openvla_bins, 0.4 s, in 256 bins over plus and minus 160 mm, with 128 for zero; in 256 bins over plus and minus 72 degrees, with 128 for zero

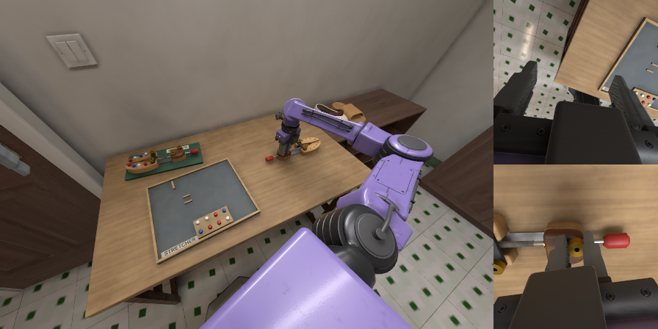R 172 -61 758, 0 66 75, -84 41 -36, 20. L -533 33 339, 0 66 75, 78 -47 41, 94. Base. Head -39 49. Camera 593, 0 -66 -75

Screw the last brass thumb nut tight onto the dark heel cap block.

127 129 129 128 135 136 0 128 128 128 128 128 128 255 128 128 128 128 128
